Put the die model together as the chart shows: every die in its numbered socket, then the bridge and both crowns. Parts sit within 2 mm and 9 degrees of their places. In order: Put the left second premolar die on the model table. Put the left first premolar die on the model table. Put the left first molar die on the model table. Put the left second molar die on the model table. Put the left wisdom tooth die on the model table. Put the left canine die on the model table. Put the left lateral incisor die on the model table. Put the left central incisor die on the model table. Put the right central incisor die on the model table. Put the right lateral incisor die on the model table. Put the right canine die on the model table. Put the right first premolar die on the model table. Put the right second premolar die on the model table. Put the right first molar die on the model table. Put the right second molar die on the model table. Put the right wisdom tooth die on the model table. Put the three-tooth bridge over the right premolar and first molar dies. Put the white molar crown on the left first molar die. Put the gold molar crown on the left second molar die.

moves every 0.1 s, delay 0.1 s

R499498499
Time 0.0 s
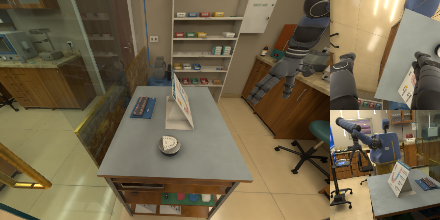C538 R623577370500600499402500482152t500408677i515590678m485590678e657464268 E489537

E490504
E465515
R499499498 E432529
E403541
E391547
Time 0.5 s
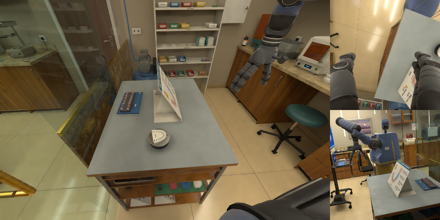C542 R597575388500600499406500466152t500408677i515590678m485590678e648462293 E480541

E400543
E427531
hold
hold
hold
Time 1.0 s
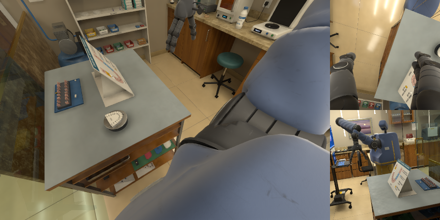C552 R522571416500600499428500430152t500408677i515590678m485590678e607458350 E456552

hold
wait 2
R499498499
R497496501502496501500
R494494504503492503500
R493492506503489504500
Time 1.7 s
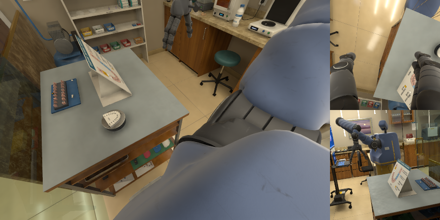C552 R519570417499600501432500427152t500408677i515590678m485590678e606458351 E455552

R492492507503487504500
R490491508504485505500
R488490509505484506500
R488489510504484507500
R488489511504483508500
